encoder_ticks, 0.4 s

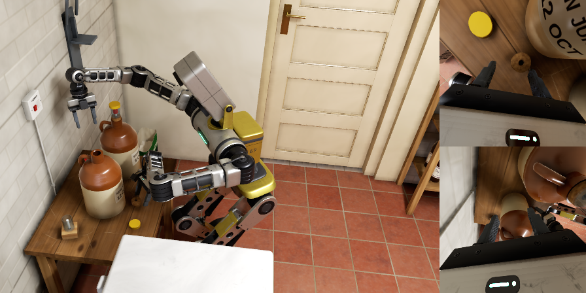R joints 113 47 -96 63 -67 103 -75, 517 -316 942, -2 24 -97, -100 -9 0, 60. L joints 87 -3 -109 100 65 -81 120, 367 -67 670, 34 6 -94, 19 -98 0, 68. Torso joints 226. Base. Camera 638 1208 1984, -35 -70 -62, -91 41 5
3330,2580,954,2765,1286,3223,1197,60,3038,2017,808,3186,2790,1124,3409,68,226,0,0,2048

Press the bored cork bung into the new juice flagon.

3335,2576,955,2757,1287,3230,1196,60,3061,2001,822,3133,2827,1132,3364,68,220,0,0,2048
